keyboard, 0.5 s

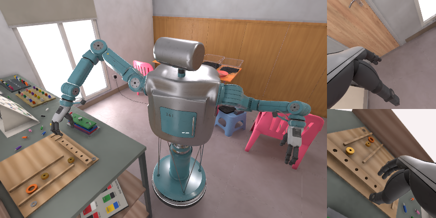R -542 580 672, 0 100 0, -53 0 -85, 53, tips 15 13 125, 24 80 125, 7 81 125. L 585 627 538, 0 100 0, 31 0 95, 96, tips 15 12 123, 21 -106 124, 4 -106 125. Base. Camera 676, -1 56 83, 100 1 0

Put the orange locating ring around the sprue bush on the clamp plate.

R> a12 f9 s114 e4
